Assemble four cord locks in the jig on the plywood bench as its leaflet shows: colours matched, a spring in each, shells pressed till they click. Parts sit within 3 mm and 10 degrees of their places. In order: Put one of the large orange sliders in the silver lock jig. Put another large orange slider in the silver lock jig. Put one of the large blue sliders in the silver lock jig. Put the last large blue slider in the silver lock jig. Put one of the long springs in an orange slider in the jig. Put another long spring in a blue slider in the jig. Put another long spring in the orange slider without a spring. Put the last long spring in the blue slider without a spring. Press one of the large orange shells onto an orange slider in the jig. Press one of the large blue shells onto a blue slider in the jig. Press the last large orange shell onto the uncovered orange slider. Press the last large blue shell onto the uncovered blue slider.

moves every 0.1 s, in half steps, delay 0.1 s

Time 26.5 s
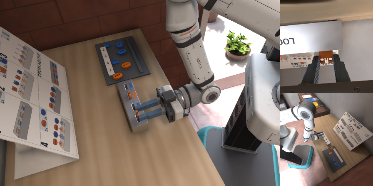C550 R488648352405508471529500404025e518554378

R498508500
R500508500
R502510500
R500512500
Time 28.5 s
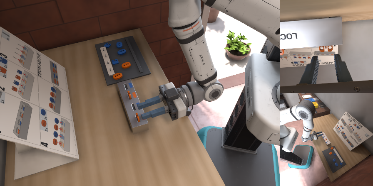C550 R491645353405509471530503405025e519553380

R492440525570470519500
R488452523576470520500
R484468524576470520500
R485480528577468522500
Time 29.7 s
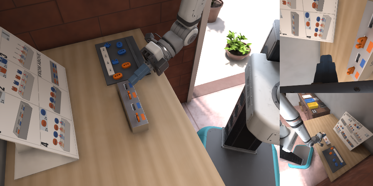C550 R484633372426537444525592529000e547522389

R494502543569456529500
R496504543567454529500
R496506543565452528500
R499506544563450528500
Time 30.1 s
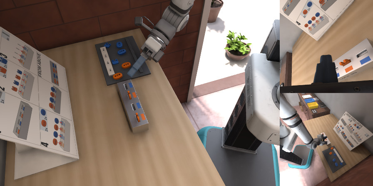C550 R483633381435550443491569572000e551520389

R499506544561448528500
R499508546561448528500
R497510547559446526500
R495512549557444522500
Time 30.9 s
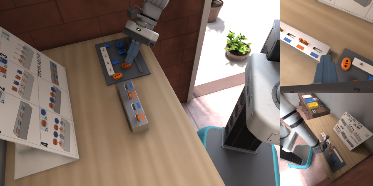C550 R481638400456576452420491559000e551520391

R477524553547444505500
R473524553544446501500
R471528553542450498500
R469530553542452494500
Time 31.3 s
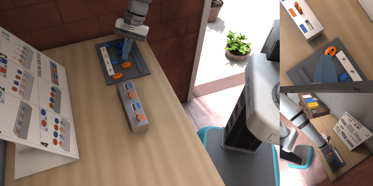C550 R477643411470588463405476518000e547525392

R467534552539456488500
R467536550539460486500
R468538545535464484500
R472540541532468483500
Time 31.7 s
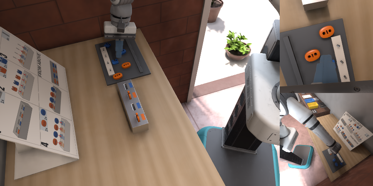C550 R470650422486597482403483482000e538533392

R475540535528472483500
R481538526525478485500
R489524515515488490500
R496510504508496497500
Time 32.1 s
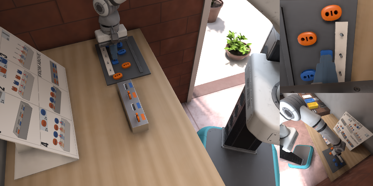C550 R465657429499600498407499463000e530542391

hold
hold
R500498500500500500500
R500506500
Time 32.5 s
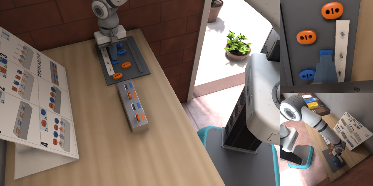C550 R465658429500600500407500462000e529543390

R500516500
R502524500
R500520500
R502512500
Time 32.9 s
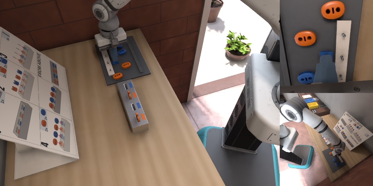C550 R465661429500600500407500462000e529545391

R500508500
R504504502
R508502503
R515504505
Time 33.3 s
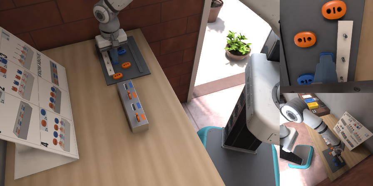C550 R466662429500600500407500462000e528546391

R517504504
R514504503
hold
R504500500
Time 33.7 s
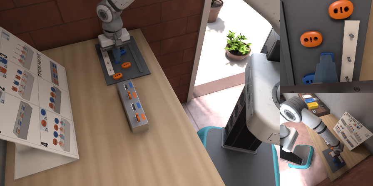C550 R468662430500600500407500462000e529544392

R502496500
R502492500
R500486500
R498488502498502498532
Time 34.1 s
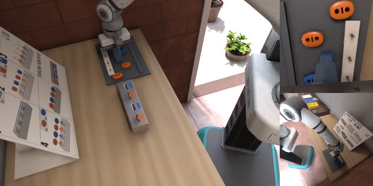C550 R469661430500600500407500462000e530544392

R496490504492506497500
R497494506488512497500
R497494508488514497500
R499494506492512497500
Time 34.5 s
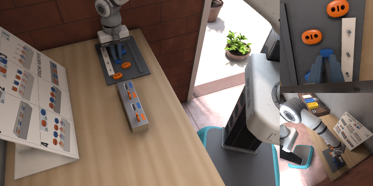C550 R468659431501600494405499467017e530545393

hold
hold
hold
R500510500
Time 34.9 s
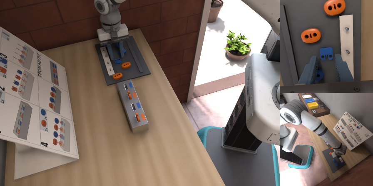C550 R468659431502600492404500471032e530546395

R500520500
R500522500
R500516500
R500510500
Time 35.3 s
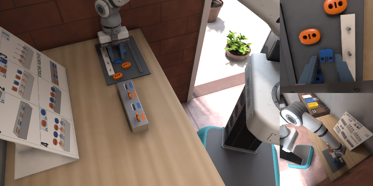C550 R468662431502600492404500471032e529548395

R500506500
hold
R500500500500500500486
hold
hold
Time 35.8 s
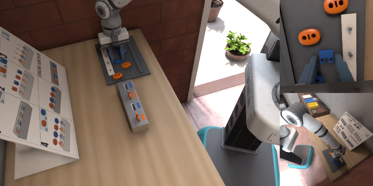C550 R468663431502600492404500471032e529549395

hold
hold
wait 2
R500494498500500500490
R500486498
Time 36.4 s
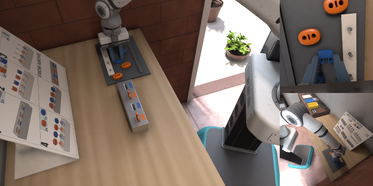C550 R468663431502600492404500471025e529549395

R500474500
R500468500
R500476500
hold
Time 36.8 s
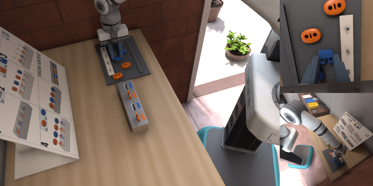C550 R468658431502600492404500471025e530546395

hold
hold
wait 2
R505488489492522501500
R508478479484546502500
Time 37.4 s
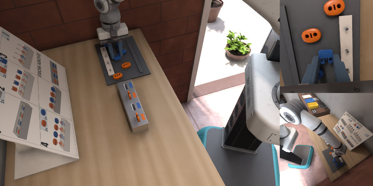C550 R468658431502600491404500472025e530546394

R511468471478564502500
R511466469474570501500
R512466465472572501500
R512468463470572499500
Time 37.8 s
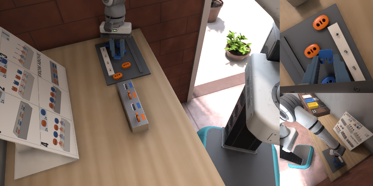C550 R470651425494597477401498517025e534541395

R514472460470572497500
R512474461467572493500
R512472461465572492500
R512474461463570492500
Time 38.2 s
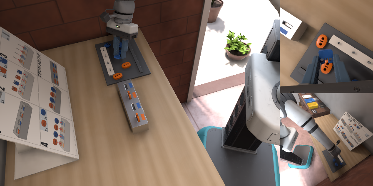C550 R472646417481591463422509562025e540534395

R512474459461568490500
R512476459461568488500
R512476459458568484500
R512476461456566484500
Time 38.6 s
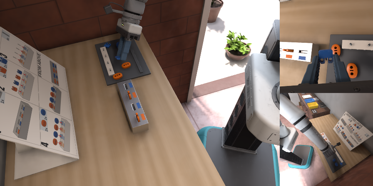C550 R475641409467582453462534586025e545528395

R512478459454564483500
R512480459452562481500
R512482457450560481500
R510482457448560481500
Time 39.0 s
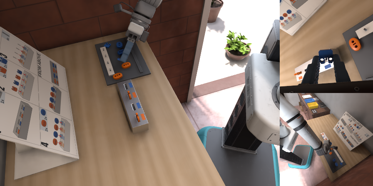C550 R477636400453570446506563577025e549524394

R510484457446558479500
R512486457443554478500
R512488457441552478500
R512490457440552480500
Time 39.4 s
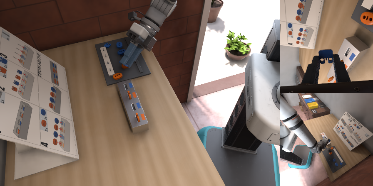C550 R479633391440557444542582539025e551521392

R511492455438550480500
R511496455438546480500
R511498455436544480500
R511500453434542483500
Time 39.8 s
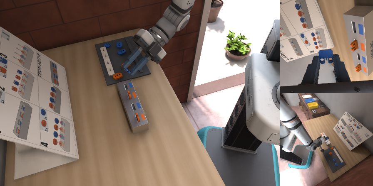C550 R482632382428542445559580485025e551521392

R513504452434540485500
R513512454434538485500
R512522457432538487500
R510532457433536489500
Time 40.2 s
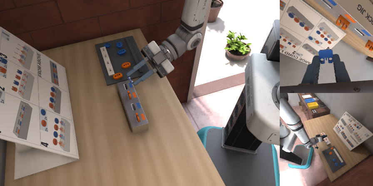C550 R484633373417527451555554436025e546525392

R508544459437534492500
R504552465441532494500
R497554472447530495500
R494548479455524497500
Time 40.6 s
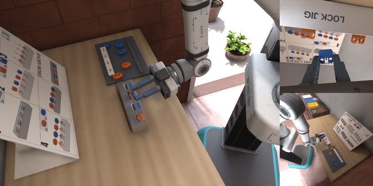C550 R485642366408513463538516409025e533540392

R495530486474516499500
R497512494490506501500
hold
hold
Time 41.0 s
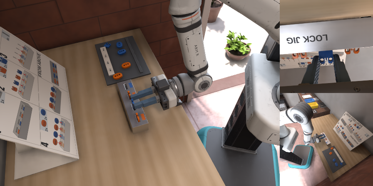C550 R484647363405508470530500405025e524552389

R500504500500500500500
R500508500
R500510500
R498508500
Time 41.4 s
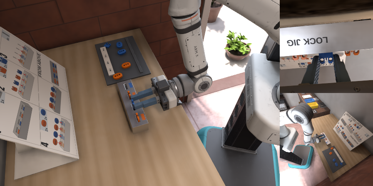C550 R484649363405508470530500405025e523553389

R500508500
R500510500
R500510500
R500508500
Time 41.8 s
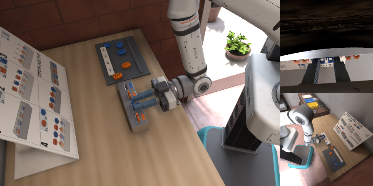C550 R484650363405508470530500405025e522555389

hold
R500502500
hold
hold
R500500500500500500510
R500500500500500500506
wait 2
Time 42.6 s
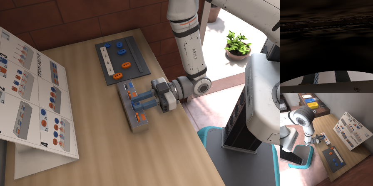C550 R484651363405508470530500405025e522556390

hold
hold
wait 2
R502496500
R504492502
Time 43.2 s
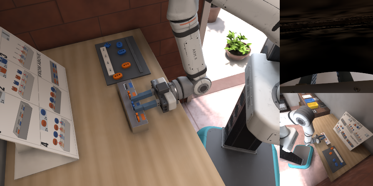C550 R484651363405508470530500405031e522556390

R510480503
R519468506
R515450513510492499469
R500434524528480501500
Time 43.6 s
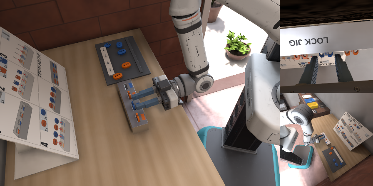C550 R486648364405508470530500405031e524552391

R480432536545470503500
R462448542553464505500
R449468547557462506500
R441482550561460508500
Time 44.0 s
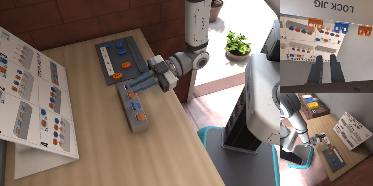C550 R483636370411516457546525415009e538534393

R441490554561460508500
R441494554561460510500
R447496556562460512500
R453500555562460514500
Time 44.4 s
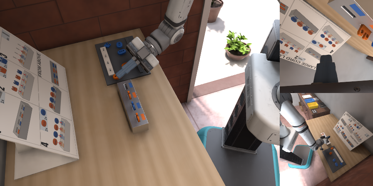C550 R472633381424532443563558449000e543528393

R459504554560458514500
R465508554560456514500
R472510557558454516500
R478512557558454516500
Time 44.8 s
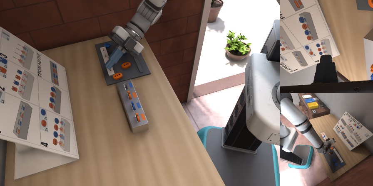C550 R463634392438550440564577498000e543529394

R482514558556452514500
R484514558556450512500
R488516560554448513500
R490516561551446511500
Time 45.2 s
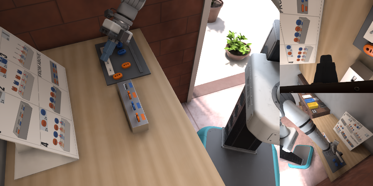C550 R459637404452567444548574548000e541533396

R492514563549446509500
R493514565547446507500
R495514567547444505500
R497516571545442503500
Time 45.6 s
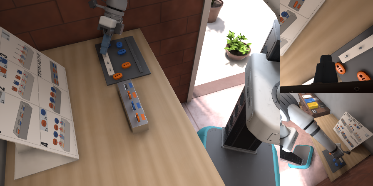C550 R457640417466582454517553583000e538538397

R497516573542442502500
R497518573540442500500
R496522575540440496500
R496526575540438494500
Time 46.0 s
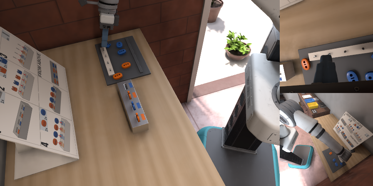C550 R457643432480593469479526594000e534545400

R496532577538438494500
R498540577533438493500
R497546571529444491500
R496550559523454492500
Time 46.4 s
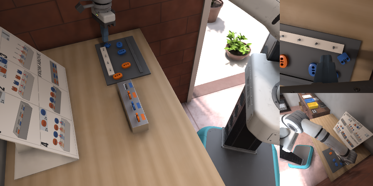C550 R456649447494599489440505580000e529557402

R496540539517468494500
hold
R498506502
R500498498500500500500
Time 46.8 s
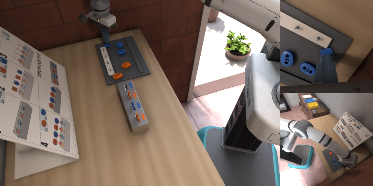C550 R456657456500600500423500564000e526568404

hold
R500500500
R500502500
R500512502500502500500
R498520502
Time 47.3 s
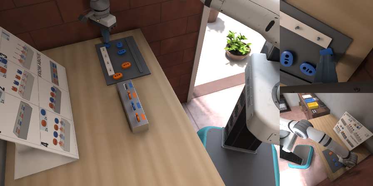C550 R456657456500600500423500564000e526568404

R498522502500502500500
R500516500
R500510500
R500506500500502500500
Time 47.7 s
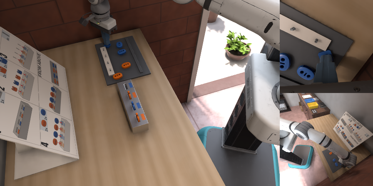C550 R455661457500600500424500565000e526571404

R502504500500512500500
R506504499500524500500
R508504499500530500500
R508504501500534500500
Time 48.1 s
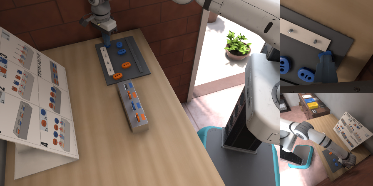C550 R456662457500600500429500570000e526571404

R508504501500536500500
R510504499500536500500
R510504499498536498500
R510504499498536498500
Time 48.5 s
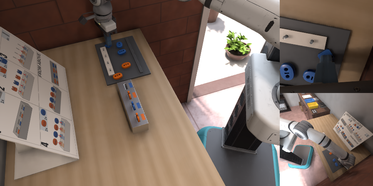C550 R457662457500600500448500585000e526569404

R510504501500536500500
R510504499500532500500
R506504499500520500500
hold
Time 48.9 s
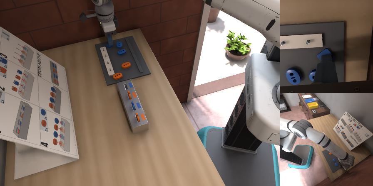C550 R459662457500600500470500595000e527567405

R502498500
R502494500
R502490500
R500488500500498500532
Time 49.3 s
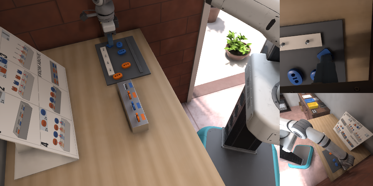C550 R459662457500600500474500596000e527566405

R500490502498486504500
R500492504497474508500
R504492504495466513500
R502492502495466513500
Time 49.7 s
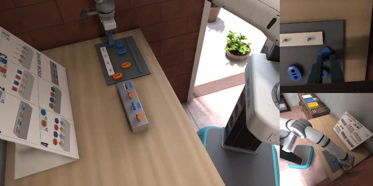C550 R460660457497600499465500594017e528564405

R502494502497478508500
hold
hold
hold
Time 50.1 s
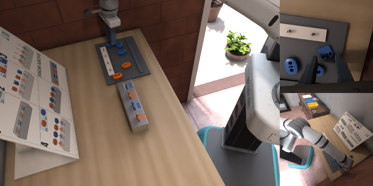C550 R460659457492600495451500587032e530562406

R498500500500486500497
R496502498500472500500
R496502498500466500500
R498502498500466498500
